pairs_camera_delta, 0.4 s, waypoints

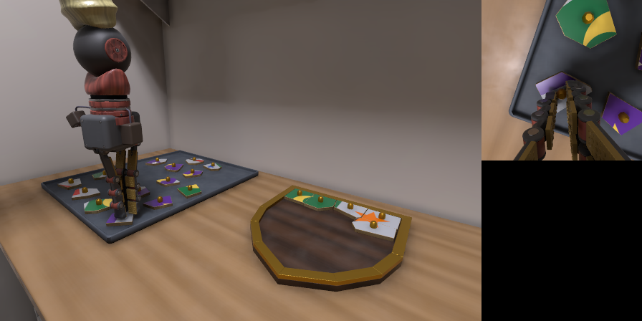R -227 89 482, -2 96 29, 24 -27 93, 10. Base. Camera 265, 1 -96 -29

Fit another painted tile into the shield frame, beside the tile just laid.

position x=+39 y=-31 z=-15 rotation rx=+0.1 ry=-3.6 rz=-1.3 grip=-10 | base forward=+0 left=+0 turn_left=+0.0
